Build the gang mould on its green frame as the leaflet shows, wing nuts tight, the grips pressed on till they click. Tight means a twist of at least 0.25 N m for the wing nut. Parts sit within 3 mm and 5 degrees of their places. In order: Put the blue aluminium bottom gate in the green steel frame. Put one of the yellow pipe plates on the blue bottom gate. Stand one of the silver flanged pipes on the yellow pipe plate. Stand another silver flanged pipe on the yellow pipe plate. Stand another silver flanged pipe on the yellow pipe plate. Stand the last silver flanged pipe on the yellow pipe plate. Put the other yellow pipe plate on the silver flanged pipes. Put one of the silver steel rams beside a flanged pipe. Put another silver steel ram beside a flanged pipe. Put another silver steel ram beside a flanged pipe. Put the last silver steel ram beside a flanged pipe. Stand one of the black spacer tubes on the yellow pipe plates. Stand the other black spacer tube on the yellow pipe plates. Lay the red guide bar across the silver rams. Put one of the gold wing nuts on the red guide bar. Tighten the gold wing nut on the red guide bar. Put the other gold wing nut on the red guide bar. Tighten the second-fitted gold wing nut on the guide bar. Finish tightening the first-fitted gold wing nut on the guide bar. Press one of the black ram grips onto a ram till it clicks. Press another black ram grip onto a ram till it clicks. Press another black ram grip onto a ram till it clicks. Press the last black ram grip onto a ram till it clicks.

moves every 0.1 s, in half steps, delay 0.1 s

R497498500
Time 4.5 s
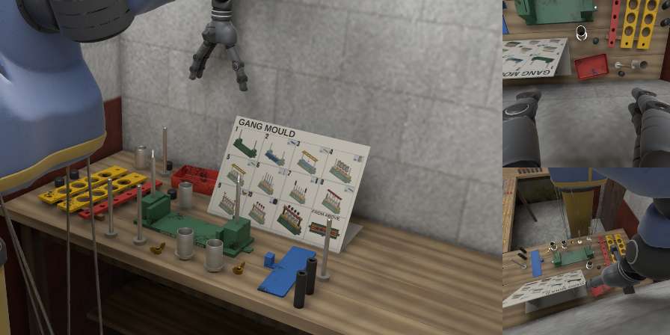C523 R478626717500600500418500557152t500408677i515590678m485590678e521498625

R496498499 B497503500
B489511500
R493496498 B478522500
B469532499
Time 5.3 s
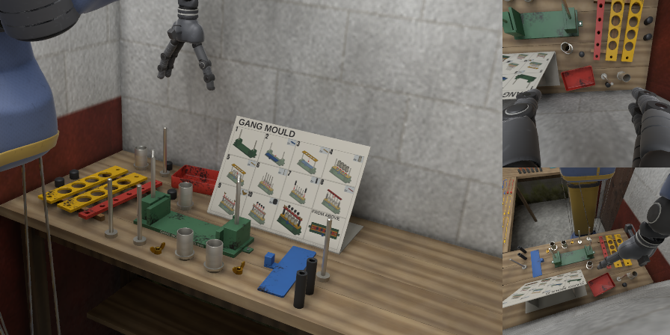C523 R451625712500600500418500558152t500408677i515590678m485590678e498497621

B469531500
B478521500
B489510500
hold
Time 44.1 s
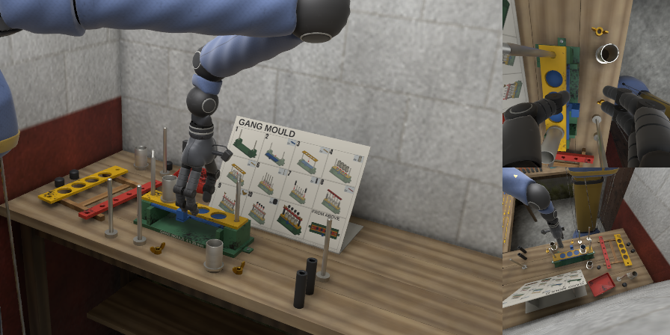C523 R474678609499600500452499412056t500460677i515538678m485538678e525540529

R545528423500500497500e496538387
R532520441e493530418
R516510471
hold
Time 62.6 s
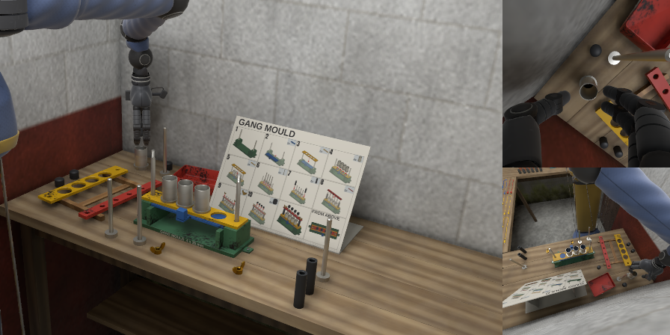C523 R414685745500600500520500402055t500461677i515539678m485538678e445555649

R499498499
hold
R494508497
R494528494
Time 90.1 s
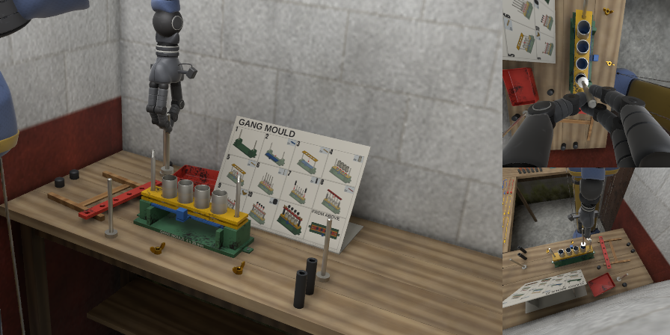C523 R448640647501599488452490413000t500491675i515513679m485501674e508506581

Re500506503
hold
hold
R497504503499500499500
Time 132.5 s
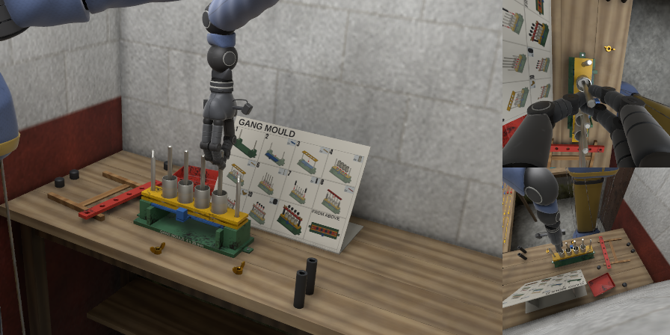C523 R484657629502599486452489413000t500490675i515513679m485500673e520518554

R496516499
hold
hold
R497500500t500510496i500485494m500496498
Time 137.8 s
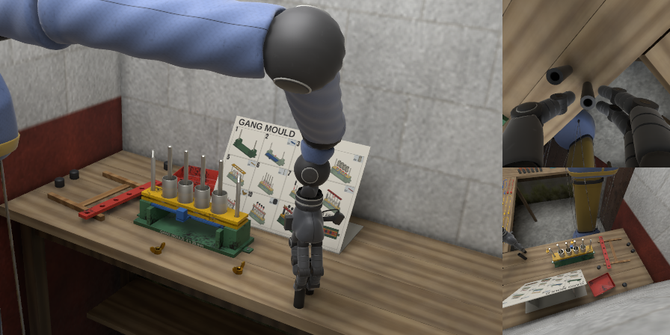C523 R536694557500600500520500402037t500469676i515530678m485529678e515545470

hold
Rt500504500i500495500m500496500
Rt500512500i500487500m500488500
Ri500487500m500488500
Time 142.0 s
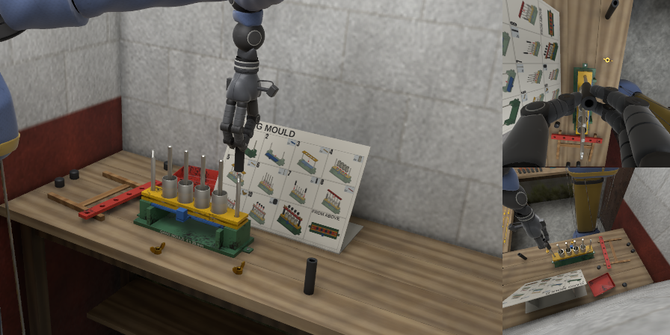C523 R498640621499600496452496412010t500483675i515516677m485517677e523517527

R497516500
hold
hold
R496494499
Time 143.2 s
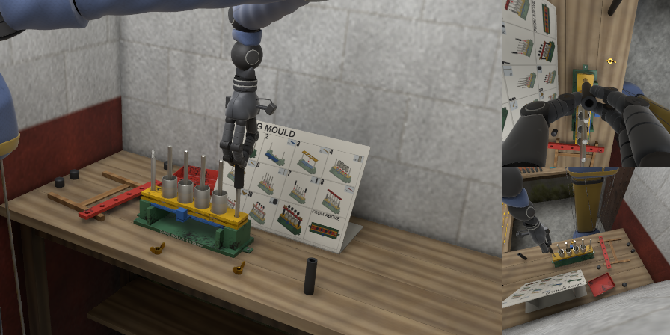C523 R498652621500600495452496412010t500483675i515516677m485517677e524522530

R497566500
R497564497
R497552500e501528513
R499538499
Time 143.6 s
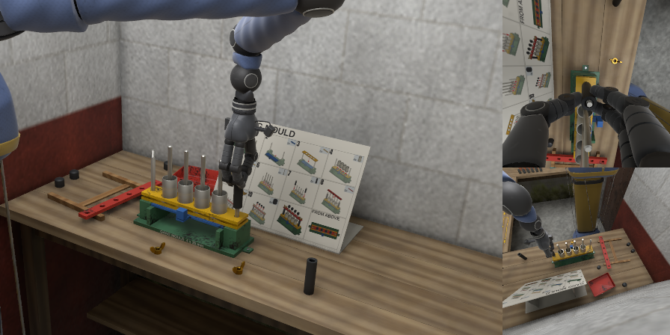C523 R498667621499600494452495412010t500483675i515516677m485517677e524530534

R496520499t500521490m500481492
hold
hold
hold
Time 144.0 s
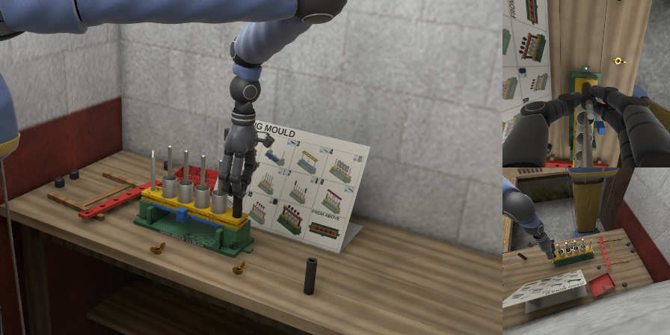C523 R498672621500600495452495412010t500483675i515516677m485517677e524532535

Rt500516493i500488495m500486494
Rt500506498i500496499m500495499
Rt500499500i500501500m500501500
Rt500498500i500502500m500502500
Rt500497500i500503500m500503500
Rt500496500i500504500m500504500
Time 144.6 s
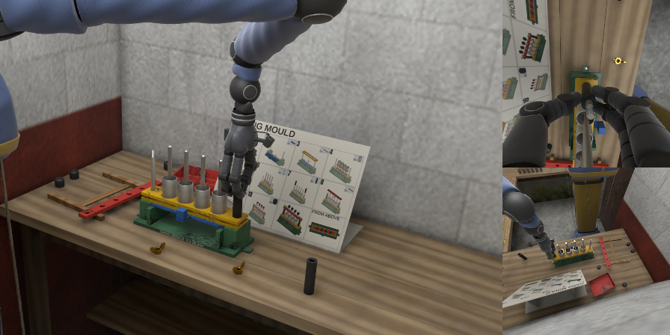C523 R498672621500600495452495412014t500481675i515517677m485518677e524532535

Rt500489501i500512501m500510501
hold
Ri500508501
hold
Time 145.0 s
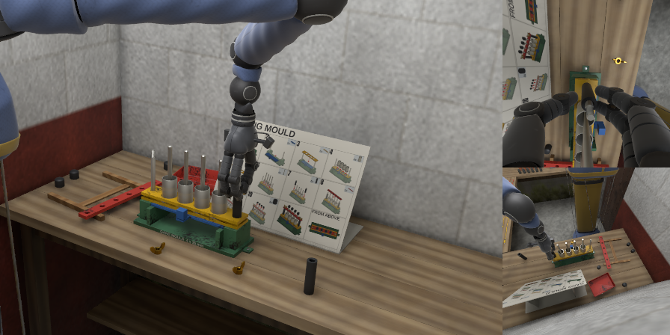C523 R498672621500600495452495412031t500472676i515527678m485526678e524532535

R497492500
R497468500m500501500
R500440497
R512422483
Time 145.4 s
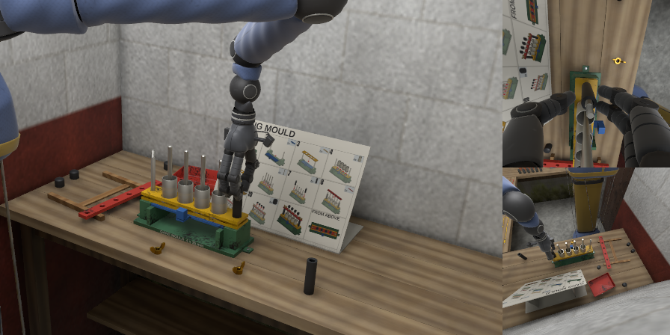C523 R498670621500600495452495412037t500470676i515529678m485529678e524531534

R526426464e499468442
R549460441500500500500e501488418
R565498423500500500500e500508408
R575524413503500500500e497524397
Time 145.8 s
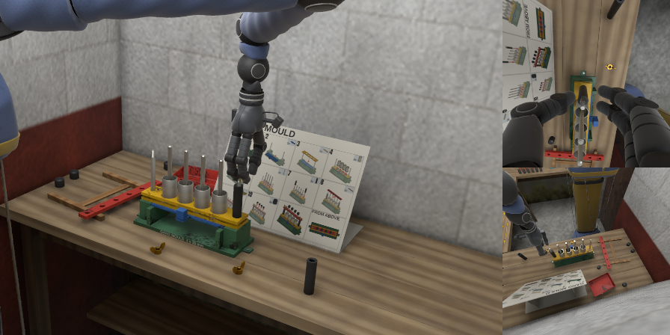C523 R504657614500600496452496412037t500470676i515529678m485529678e524525522

R575532416e494528405
R572536416501500499500e493542404
R569538419501500499500e490552409
R570540417503500497500
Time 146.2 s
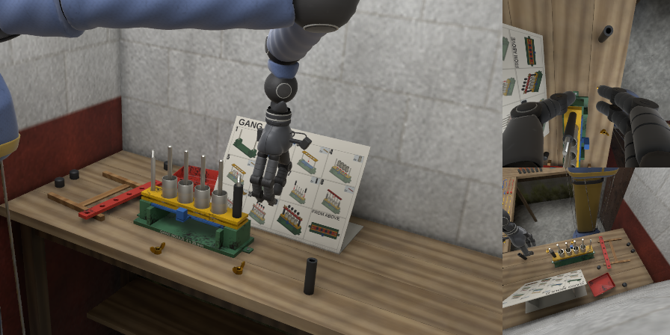C523 R520664597499600497452497412037t500470676i515529678m485529678e523531501

R568544420503500497500
R567548423
R563548427503500500500
R547544443
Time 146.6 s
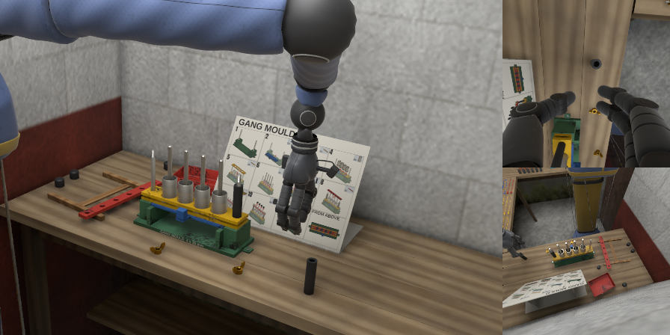C523 R535673580500600499452499412037t500470676i515529678m485529678e520539485

R532534461503500497500e492526474
R514520480
hold
hold
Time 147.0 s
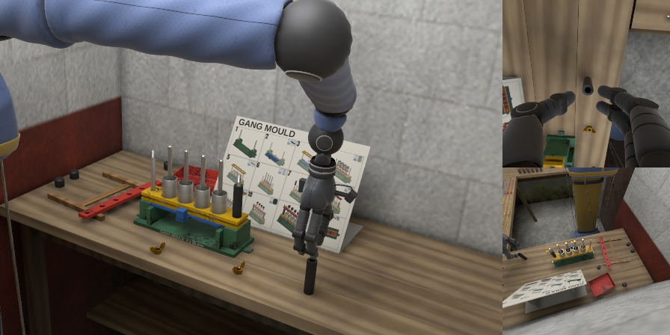C523 R543682571500600500452500412037t500470676i515529678m485529678e518543478

hold
hold
hold
hold
R500496500
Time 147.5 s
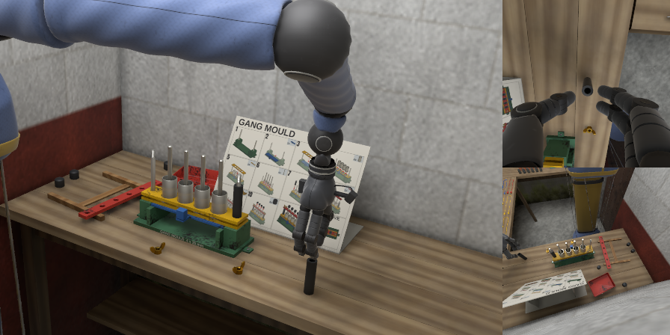C523 R543682571500600501452501412037t500470676i515529678m485529678e518543478

hold
hold
hold
R496518501
R496538501
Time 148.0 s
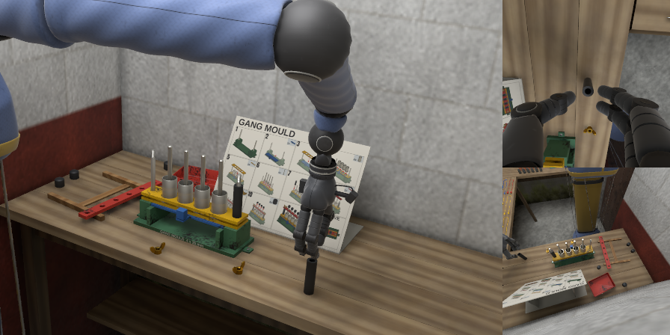C523 R543681571500600501452501412037t500470676i515529678m485529678e518543478

R496546499
R496540499500500500500
R497532500
R497524500
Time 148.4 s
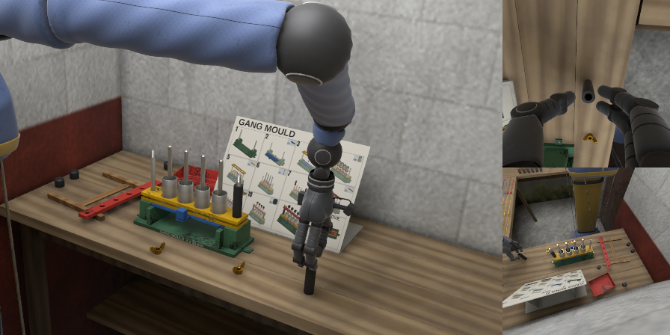C523 R543690571500600500452500412037t500470676i515529678m485529678e519545482

R496512499
hold
hold
hold
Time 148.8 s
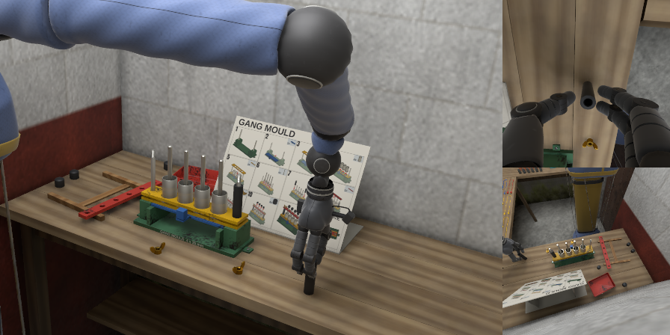C523 R543694571500600500452500412037t500470676i515529678m485529678e520547483

Rt500507501i500491500m500492500
Rt500511501i500488500m500488500
Rt500511500i500487500m500488500
Rt500503499i500497499m500497499
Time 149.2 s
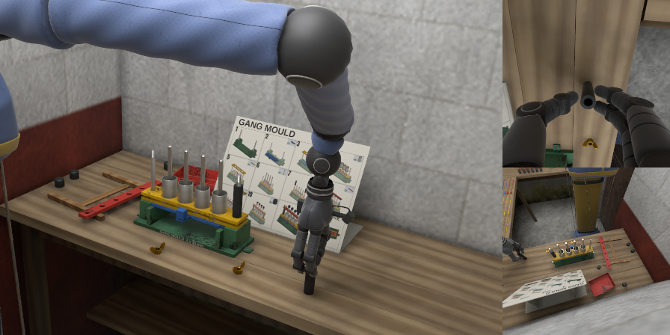C523 R543694571500600500452500412022t500477677i515521678m485522678e520547483

Rt500511496i500491497m500491497
Rt500519492i500486494m500486495
R494486503i500485494
R490470507t500517493i500486495m500486495
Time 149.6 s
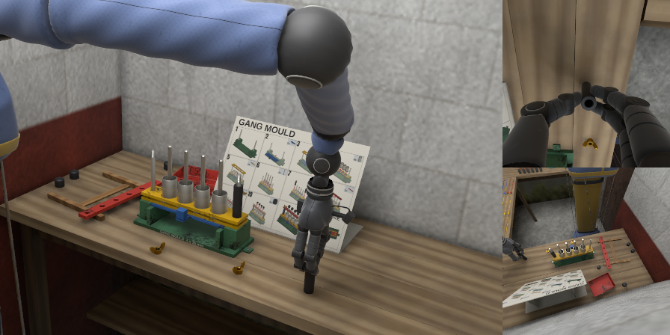C523 R543694571500600500452500412011t500483675i515516677m485517677e520547483

R471450519497500500500
R446436536t500517493i500486495
R424428551t500518492i500485494m500485494
R413426557t500520490i500484493m500483493
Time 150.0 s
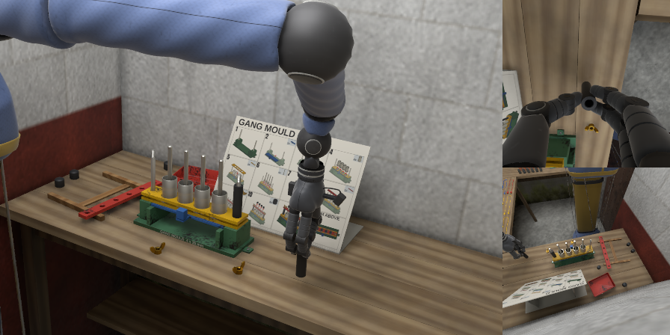C523 R536684577500600500452500412010t500483675i515516677m485517677e520545483

R409430558499500501500t500521490i500482493m500482493
R406430558i500483493
R403432558497500503500e512478552
R402434557e513474557
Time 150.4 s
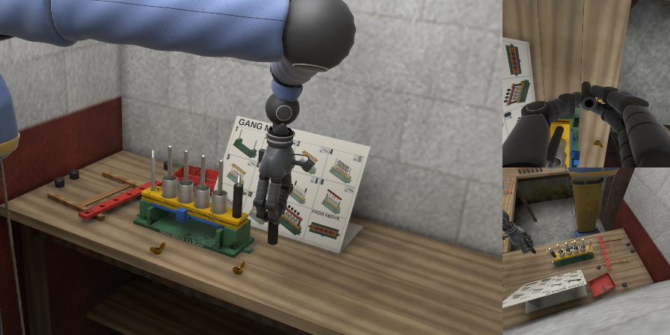C523 R517669589500600500452500412009t500484675i515515677m485516677e521542488

R403434558e512474561
R400438558e510476568
R400438558e509478575
R402438560497500503500e509470581
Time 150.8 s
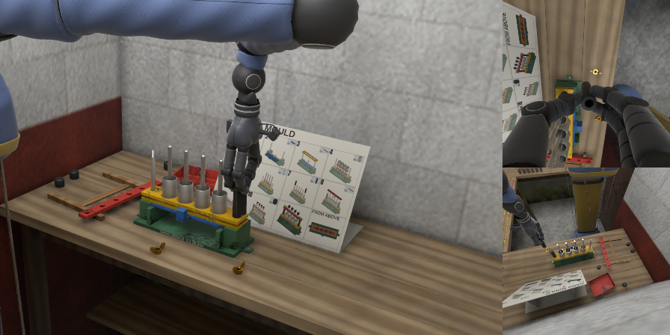C523 R497657600500600499452499412009t500484675i515515677m485516677e524536502

R400440561e506470589
R400442564t500520491m500483493e502470596
R402446565e497472600
R403446569e492468606
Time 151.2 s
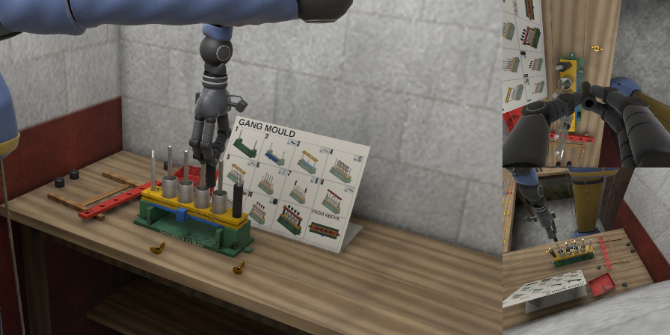C523 R477645613500600498452498412010t500484675i515515677m485516677e525530521

R406450572497500503500e487470610
R406452575e482470613
R411458578e472452614
R416462582e463440614
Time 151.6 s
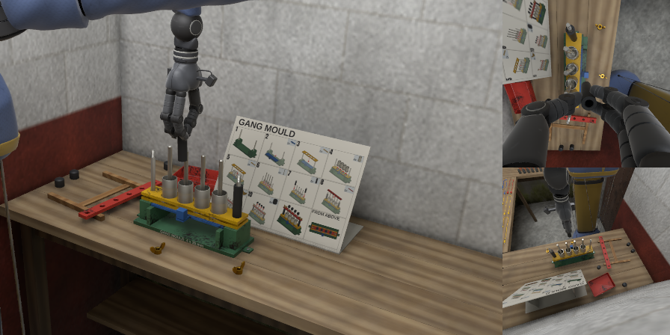C523 R458635629499600497452496412010t500483675i515515677m485516677e522522546

R418470588e460456611
R421486591499500501500e460486611
R432506583e461494600
R455526560e465484573
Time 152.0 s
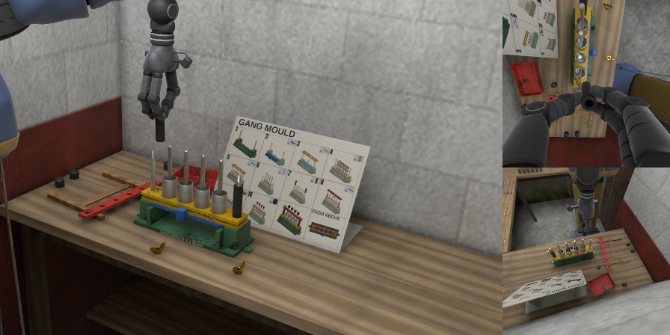C523 R442631647499600495452495412010t500483675i515515677m485516677e513513572

R476534535501500501500e480494542
R490528513e496506513
R497516500e504514499
hold
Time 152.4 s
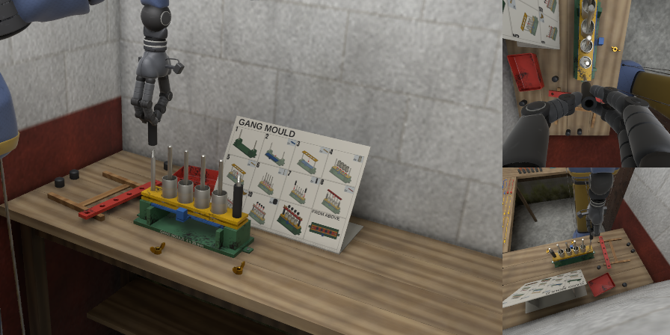C523 R438637654498600495452495412010t500483675i515515677m485516677e507511584

R496500499
hold
hold
hold
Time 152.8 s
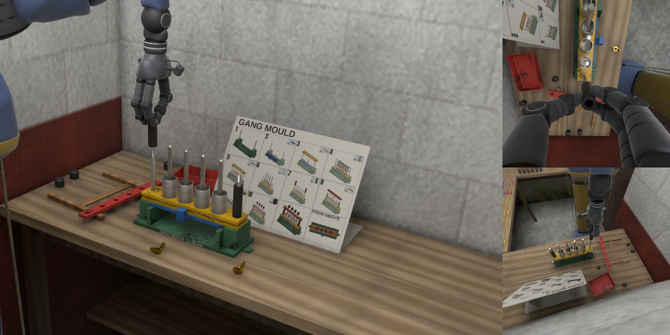C523 R438638654498600496452495412010t500483675i515515677m485516677e507512584

R500504500
R500512500499500501500
R500520500
R499522501
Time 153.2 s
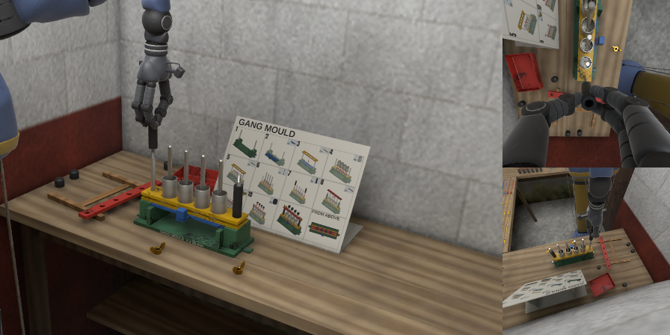C523 R438640654497600495452494412010t500483675i515515677m485516677e508513584

R497516500
hold
hold
hold
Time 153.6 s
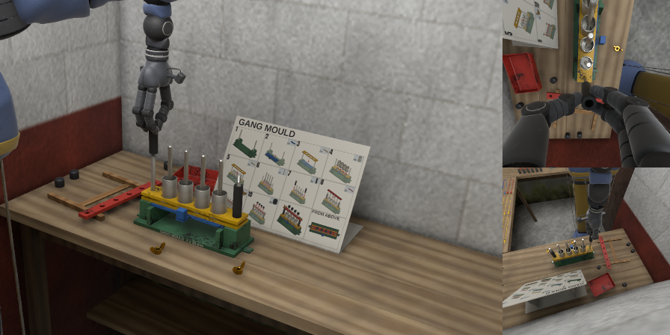C523 R438643654497600495452494412010t500483675i515515677m485516677e508515585

hold
R496512499
R496530499
R496546499
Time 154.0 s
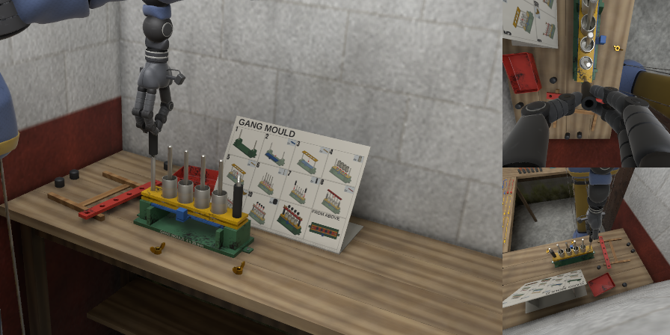C523 R438645654497600495452494412010t500483675i515515677m485516677e508516585

R497554500e501536510
R497562500e501540510
R497564500e501544510
R496568499e503550509
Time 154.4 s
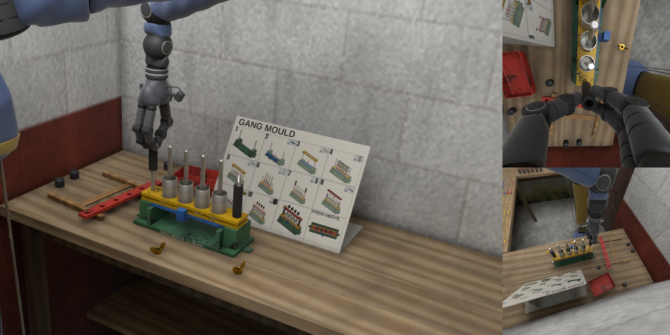C523 R438657654497600495452494412010t500483675i515515677m485516677e508523588

R496566499t500519492i500484494e501548510
R496556499
R497538500
R496520499
